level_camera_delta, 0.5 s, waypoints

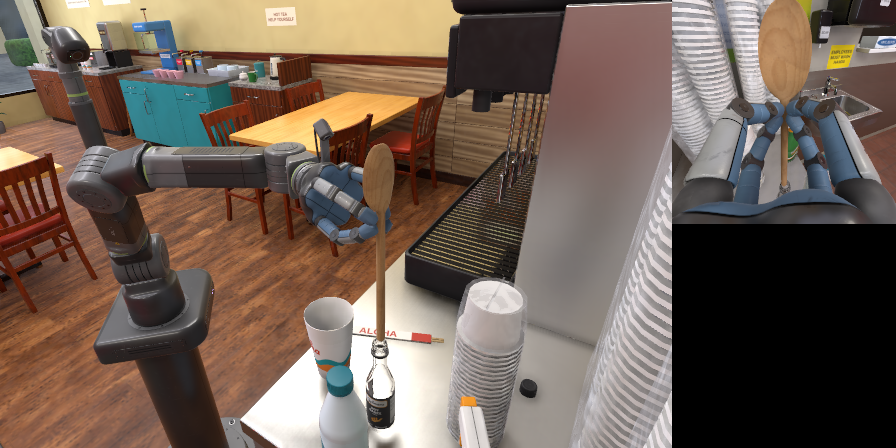R 35 250 450, 54 -1 -84, -60 70 -39, 6, tips 0 -11 144, 13 2 145, 4 11 145, -11 -2 144. Camera 633, -3 49 87, 100 6 0

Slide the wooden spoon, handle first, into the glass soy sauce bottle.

R496510496498500500494t501507496i486497492m497485492r512505492
